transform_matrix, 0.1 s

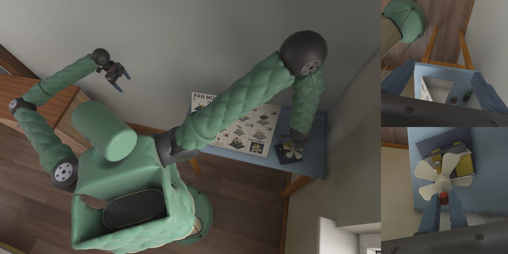R 23 -824 163, -4 -20 -98, 98 -20 0, 15. L 622 6 383, -12 -17 -98, 82 -58 0, 90. Base. Camera -312 -313 1296, 49 1 -87, -24 -96 -15
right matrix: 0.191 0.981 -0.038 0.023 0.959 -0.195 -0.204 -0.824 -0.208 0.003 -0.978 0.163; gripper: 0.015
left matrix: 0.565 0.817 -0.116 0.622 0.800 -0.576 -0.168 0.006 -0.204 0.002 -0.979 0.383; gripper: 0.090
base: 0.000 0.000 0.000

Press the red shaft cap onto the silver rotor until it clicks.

right matrix: 0.191 0.981 -0.037 0.023 0.959 -0.195 -0.207 -0.822 -0.211 0.004 -0.978 0.165; gripper: 0.008
left matrix: 0.565 0.817 -0.116 0.622 0.800 -0.576 -0.168 0.008 -0.205 0.002 -0.979 0.383
